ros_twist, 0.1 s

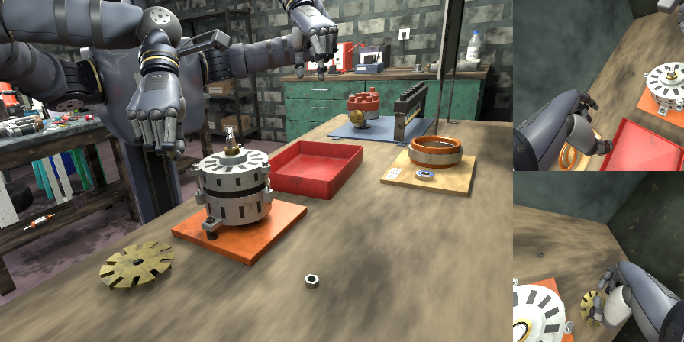R 538 -158 185, 2 -1 -100, 81 -59 2, 7, tips 17 30 107, 18 60 107, 6 43 74, -10 41 66, -21 39 59. L 511 179 274, 0 0 -100, -97 25 0, 45, tips 15 -6 125, 15 -87 125, 6 -44 74, -10 -40 66, -21 -39 60. Camera 1002 -344 345, -75 55 -37, 62 78 -9

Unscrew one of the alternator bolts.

right_twist: {linear: {x: 0.028, y: 0.083, z: 0.022}, angular: {x: -0.02, y: -0.01, z: -0.40}}
right_gripper: {position: 0.006}
right_thumb: {thumb_x: 0.010, thumb_y: 0.026, thumb_z: 0.004}
right_index: {index_x: -0.002, index_y: 0.012, index_z: 0.015}
right_middle: {middle_x: 0.000, middle_y: 0.000, middle_z: 0.000}
right_ring: {ring_x: 0.000, ring_y: 0.000, ring_z: 0.000}
right_little: {little_x: 0.000, little_y: 0.000, little_z: 0.000}
left_twist: {linear: {x: 0.000, y: 0.000, z: 0.000}, angular: {x: 0.00, y: 0.00, z: 0.00}}
left_gripper: {position: 0.045}
left_thumb: {thumb_x: 0.000, thumb_y: 0.000, thumb_z: 0.000}
left_index: {index_x: 0.000, index_y: 0.000, index_z: 0.000}
left_middle: {middle_x: 0.000, middle_y: 0.000, middle_z: 0.000}
left_ring: {ring_x: 0.000, ring_y: 0.000, ring_z: 0.000}
left_little: {little_x: 0.000, little_y: 0.000, little_z: 0.000}
